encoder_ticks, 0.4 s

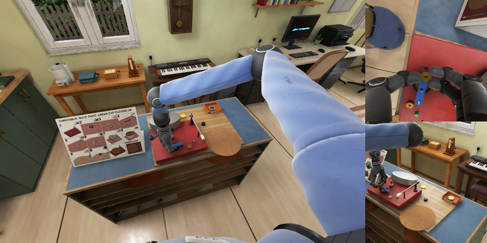R joints 89 17 -109 108 -74 -9 159, 644 19 952, 3 -3 -100, 94 35 1, 14, tips 0 -21 158, 15 16 160, -15 14 162. Torso joints 868. Base. Head -7 46. Camera 138 -14 1684, 69 -8 -72, -12 -99 0
3058,2247,806,3274,1208,1947,3857,14,0,-21,158,15,16,160,-15,14,162,868,0,0,2048,1971,2569

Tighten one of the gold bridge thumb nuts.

3097,2229,752,3277,1256,1969,3459,25,0,-28,158,15,22,160,-15,22,161,869,0,0,2048,1971,2569
